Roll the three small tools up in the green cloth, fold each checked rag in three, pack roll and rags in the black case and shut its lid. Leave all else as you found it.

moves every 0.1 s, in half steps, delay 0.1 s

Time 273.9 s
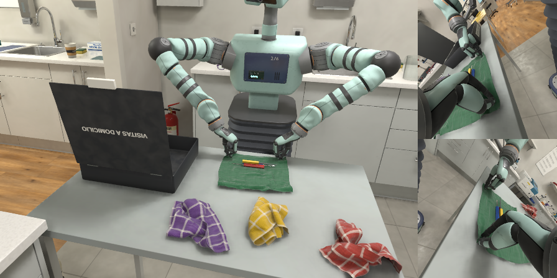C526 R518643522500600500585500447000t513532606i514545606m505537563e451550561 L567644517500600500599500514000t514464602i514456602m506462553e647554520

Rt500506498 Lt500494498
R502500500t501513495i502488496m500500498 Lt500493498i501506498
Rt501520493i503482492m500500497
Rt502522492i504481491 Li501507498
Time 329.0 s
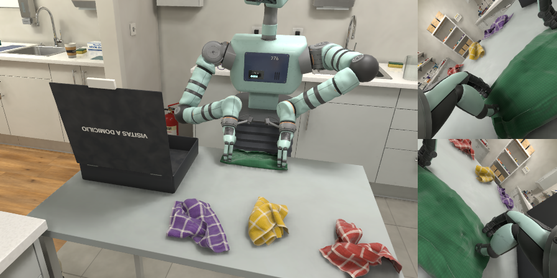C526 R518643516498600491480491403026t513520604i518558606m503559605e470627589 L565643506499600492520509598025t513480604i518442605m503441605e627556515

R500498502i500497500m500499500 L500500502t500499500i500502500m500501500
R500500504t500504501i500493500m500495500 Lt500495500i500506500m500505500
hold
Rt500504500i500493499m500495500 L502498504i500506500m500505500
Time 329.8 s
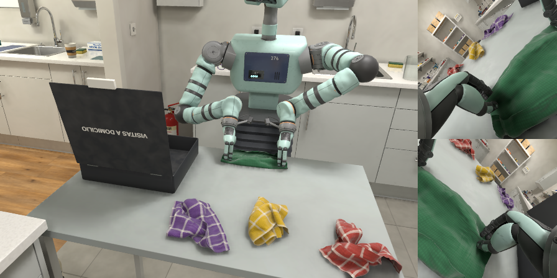C526 R518643516498600491480491403007t513528605i518546606m503549605e470627589 L565643506499600491520509598009t513473604i518453606m503451605e627557515

Rt500506500i500493499m500495500 Lt500496500i500506499m500505500
R502498502t500506499i500494498m500494499 Lt500496500i500506499m500505500
Rt500507500m500494500 Lt500495500i499506499m500505500
Rt500504499i499499500m500495500 L500500502t500494500m500506500
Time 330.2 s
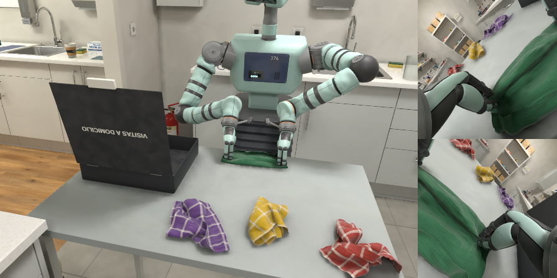C526 R518643516498600491480491403000t513531606i518542606m503543605e470627589 L565643507499600491520509598002t513471605i518457606m503456606e627557515

Rt500503499m500495500 Lt500493499i499505498m500506499
Rt500512496i499494498m500497498 Lm500503499
Rt501518494i499490496m500496497 Lt501485495i499509496m501505497
Rt502523491i499487494m501495496 Lt502479492i498512495m501506496
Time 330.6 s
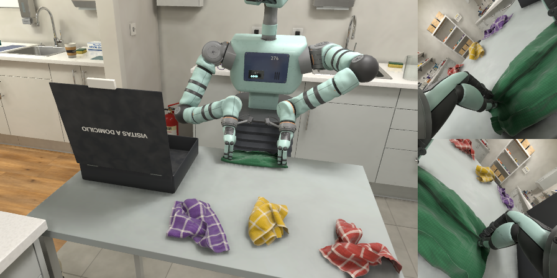C526 R518643516498600491480491403000t513532606i518542606m503540605e470627589 L565643506499600491520509598000t512471606i518460605m503459606e627557515

Rm501495497 Lt502478491i498512494m501507496
Lt502478492
Li496511495
hold
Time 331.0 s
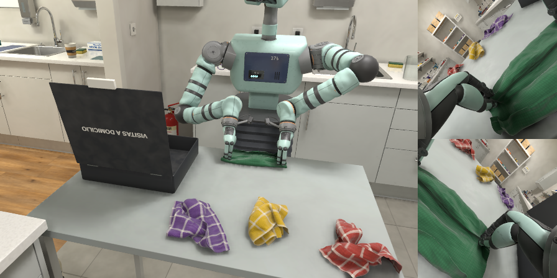C526 R518643516498600491480491403000t512533605i514543605m504540605e470627589 L565643507499600491520509598000t513470605i519459605m504459605e627557515

Li497513494
hold
hold
R500498502498500500500
R500496506486500503500t502517493i502489496m500498498
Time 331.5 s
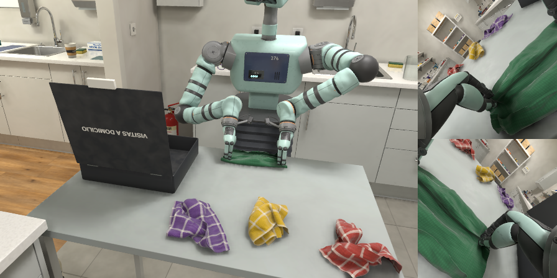C526 R518643516498600491480491403000t512533605i514543605m504540605e470627590 L565643507499600492520509598000t513470606i519459605m504460605e627557515

R502496508476500507500t501504497i503499499m500507500
R502494506472500506500t500491499i502515501m500515501
R500494502474500504500t500486499i502516500m500513500
R500494498482498503500t500486500i501515499m500513500
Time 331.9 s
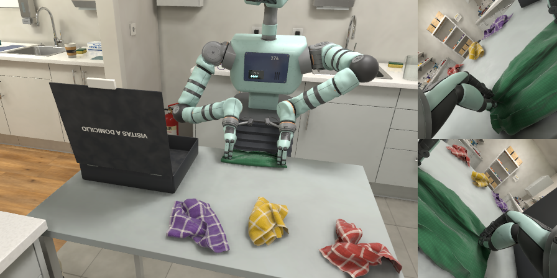C526 R518642517494596473480473406008t513530604i517550606m504550605e467627594 L565643507499600492520509598000t513470606i519459605m504460605e627557515

R500494496490498501500t500492500i501506499
R498494494498500500500
R498496492506502498500
R498498492516500497500e507496480
